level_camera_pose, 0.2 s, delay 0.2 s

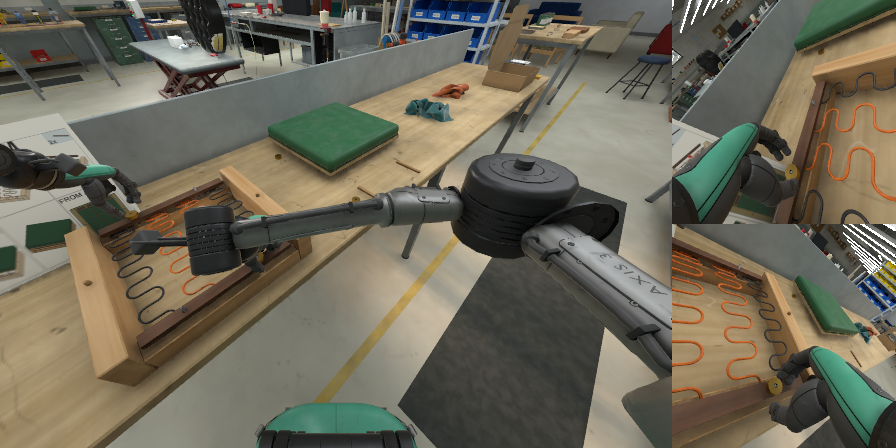R -151 384 265, 0 100 3, -2 -3 100, 34, tips 15 23 124, 24 71 125, 6 71 125, -10 40 66, -21 39 59. L -496 357 392, 0 100 2, 0 2 -100, 34, tips 15 -23 125, 23 -71 126, 6 -72 125, -10 -40 66, -22 -39 60. Base. Head 0 38. Camera 465, 0 73 68, 100 0 0
R462596316500600503498497600034t500500500i500500500m500500500r500500500l500500500 L376589348500600502500502400034t500500500i500500500m500500500r500500500l500500500 B500500500 E500500

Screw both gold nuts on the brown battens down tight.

L374591348499600502515502401034
